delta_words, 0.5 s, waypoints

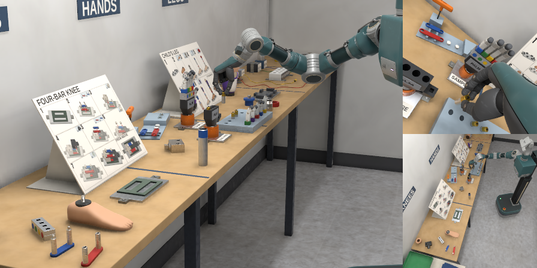R 84 473 2350, 0 100 -1, -93 1 37, 5, tips 15 36 124, 24 57 125, 7 57 125, -9 41 57, -22 41 52. Base. Camera 1408, 0 26 96, 100 0 0

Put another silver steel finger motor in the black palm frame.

R left 41 up 35 near 90 tipaway 0 close 5t501512496i499493497m500494497r499501499l500500499 B500500500
